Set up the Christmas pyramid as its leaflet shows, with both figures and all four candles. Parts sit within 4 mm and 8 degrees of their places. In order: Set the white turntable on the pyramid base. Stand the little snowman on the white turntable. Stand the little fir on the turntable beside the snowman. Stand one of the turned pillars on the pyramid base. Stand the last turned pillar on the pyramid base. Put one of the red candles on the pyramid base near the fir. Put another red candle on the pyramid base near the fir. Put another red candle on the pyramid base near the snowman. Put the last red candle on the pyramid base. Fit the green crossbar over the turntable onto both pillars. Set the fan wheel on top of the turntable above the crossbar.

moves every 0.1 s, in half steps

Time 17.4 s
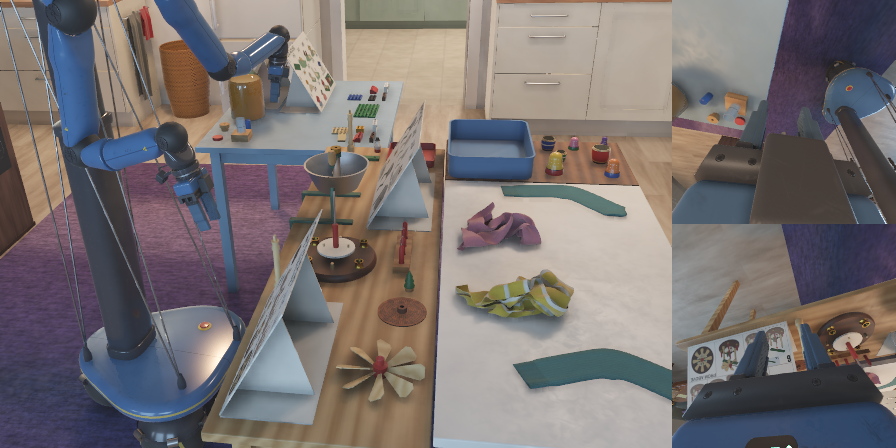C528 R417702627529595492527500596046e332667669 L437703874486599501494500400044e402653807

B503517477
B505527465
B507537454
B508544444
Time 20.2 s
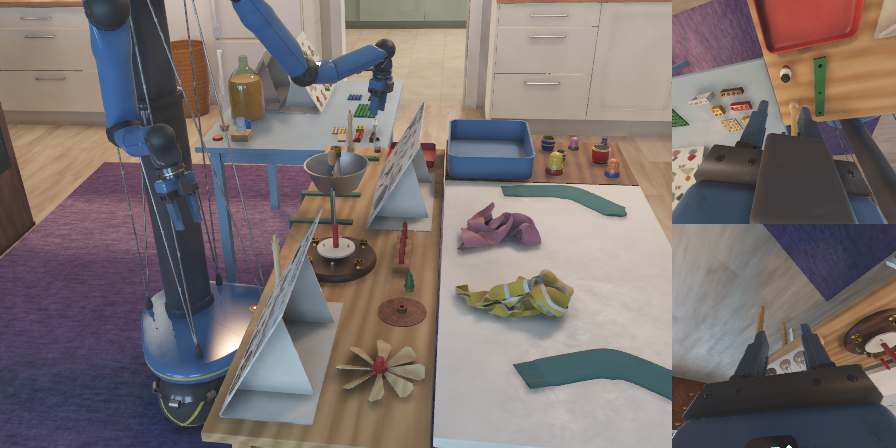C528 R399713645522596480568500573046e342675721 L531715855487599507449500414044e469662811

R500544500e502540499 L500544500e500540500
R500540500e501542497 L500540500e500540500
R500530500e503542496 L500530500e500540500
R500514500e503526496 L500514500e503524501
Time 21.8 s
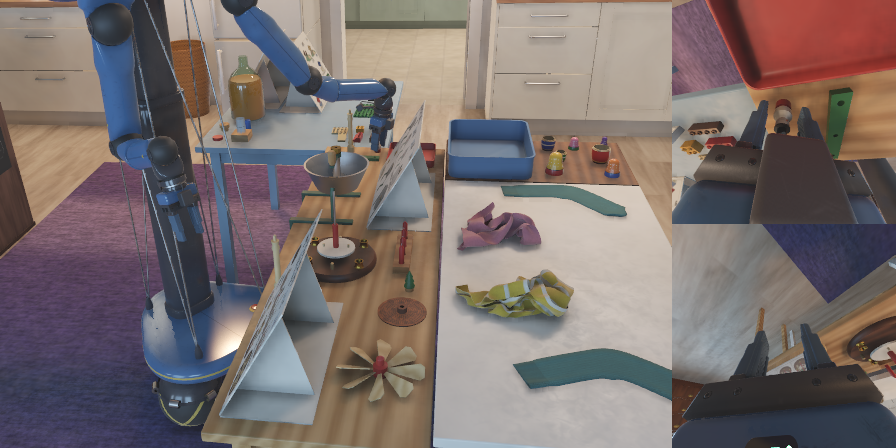C528 R399720645522595480568500573046e343685721 L531749855487599507449500414044e472670813

L501520502
hold
hold
hold
L500502500500500500474
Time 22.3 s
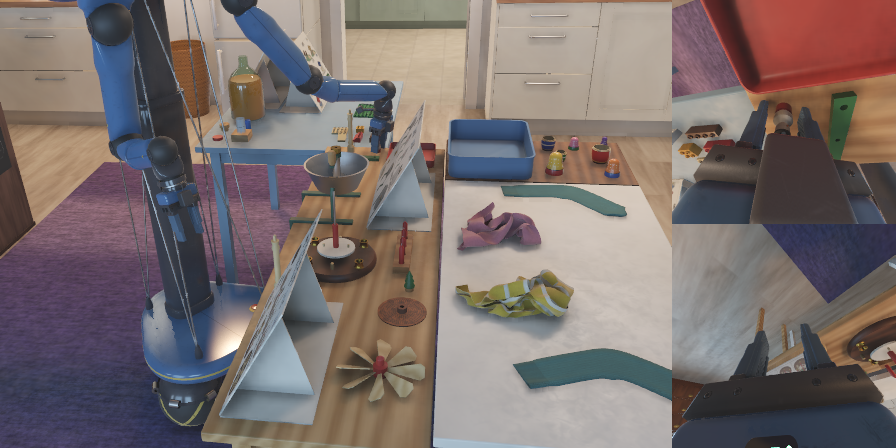C528 R399720645522595480568500573046e343685721 L531750855488599508449500414044e472669813

hold
hold
hold
hold
hold
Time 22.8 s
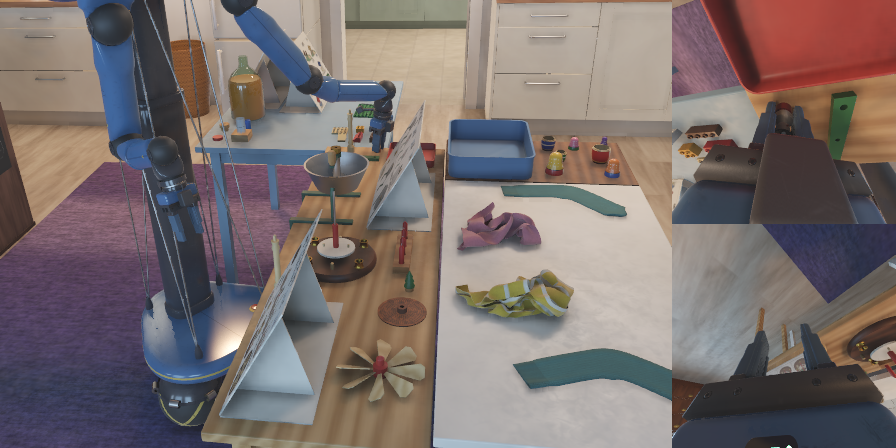C528 R399720645522595480568500573046e343685721 L531750855488599508449500414025e472669813

L502500499500500500491
L502482495500502500500
L501462484498506496500
L501448457498516492500
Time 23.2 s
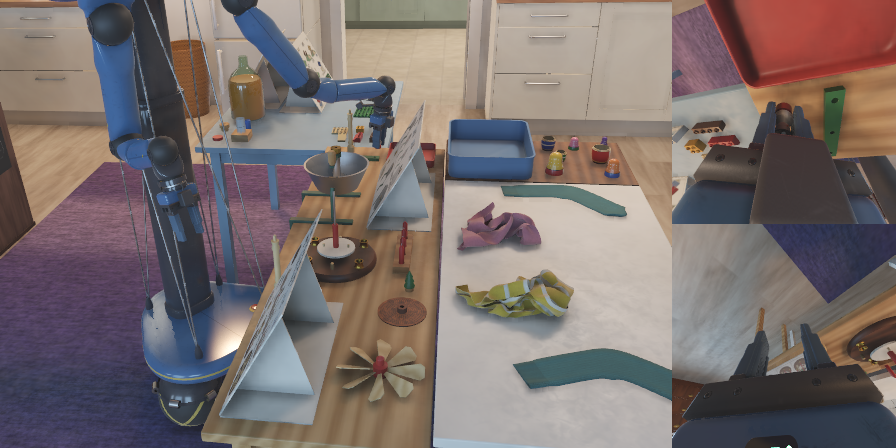C528 R399720645522595480568500573046e343685721 L532744853490599507446501416025e470671811

L502442428496524488500
L503450407497528486500
L504464395496530484500
L504472391496530484500
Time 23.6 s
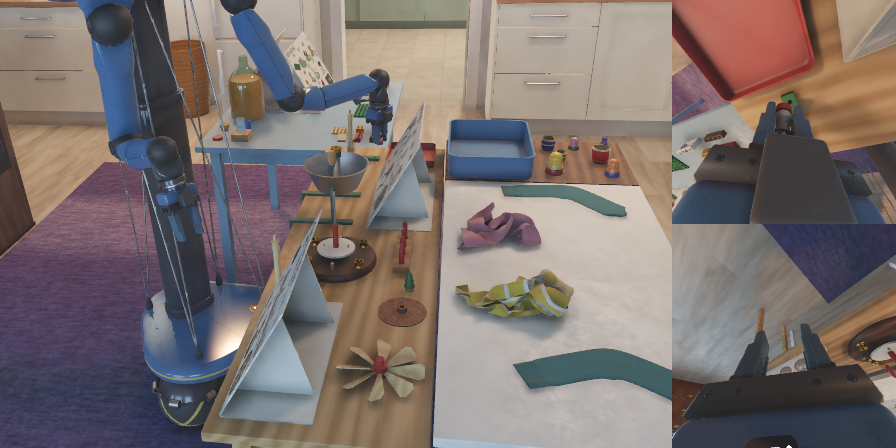C528 R399720645522595480568500573046e343685721 L533733832503600507429507429025e458680800

R500502500 L504472391497530486500
L504474391499530485500
L504474391501532484500
L503476389501532484500
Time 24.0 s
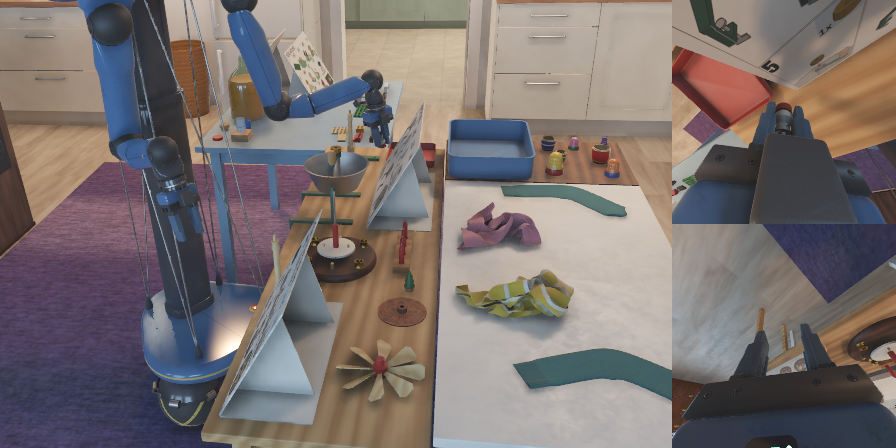C528 R399720645522595480568500573046e343685721 L533727808516599505416516448025e448684791

L501476390502530486500
L499474391503530487500
L498472394504530487500
L496470393504530487500
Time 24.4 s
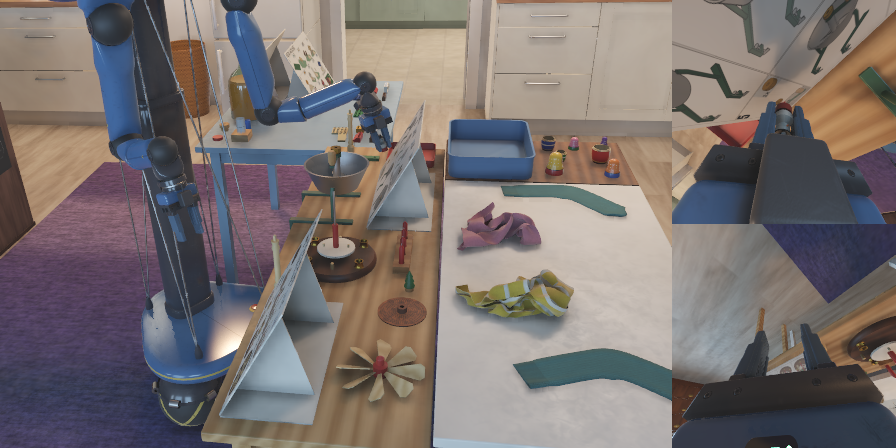C528 R399720645522595480568500573046e343685721 L533720784527596504409527468025e441685786

L492466394505528488500
L490464395506528490500
L488464396507528492500
L488466396508528494500
